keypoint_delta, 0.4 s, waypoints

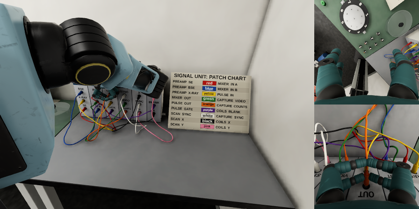R -244 376 711, 0 100 0, -100 0 7, 0, tips 19 -5 107, 19 5 107, -19 11 107, -19 -11 107. L -662 158 547, 0 100 0, 69 0 73, 112, tips 19 66 131, 19 -66 131, -19 -66 131, -19 66 131. Base. Camera 520, 1 48 88, 100 -3 0

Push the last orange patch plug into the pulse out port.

R500500504501500499501500499t500509492i500486488m500485487r500514488 L500500500
